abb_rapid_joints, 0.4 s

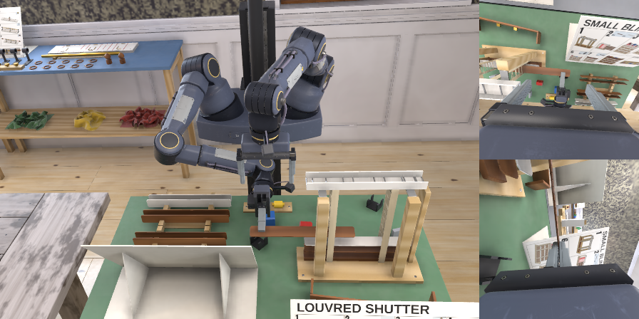R joints 20 105 48 96 -11 -87 17, 582 20 124, 97 0 -24, 24 0 97, 2. L joints -22 63 -4 33 -15 91 20, 635 43 358, 0 0 -100, 0 -100 0, 110. Torso joints 583. Base. Camera 1456 75 1019, -80 -9 -59, -7 100 -7
T_ROB_R: MoveAbsJ [19.9,104.9,47.9,96.5,-10.9,-86.8,17.4], vmax, fine, tool0;
T_ROB_R: g_MoveTo 1.8;
T_ROB_L: MoveAbsJ [-21.6,62.7,-4.1,33.3,-15.3,91.0,20.2], vmax, fine, tool0;
T_ROB_L: g_MoveTo 110.0;
Set_torso [582.8];
Set_base [0.0,0.0,0.0];

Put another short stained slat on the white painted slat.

T_ROB_R: MoveAbsJ [3.0,106.8,47.3,84.6,-1.4,-88.6,22.6], vmax, fine, tool0;
T_ROB_R: g_MoveTo 0.0;
T_ROB_L: MoveAbsJ [-21.6,62.6,-4.1,33.5,-15.3,90.8,20.2], vmax, fine, tool0;
Set_base [0.0,-0.2,0.0];
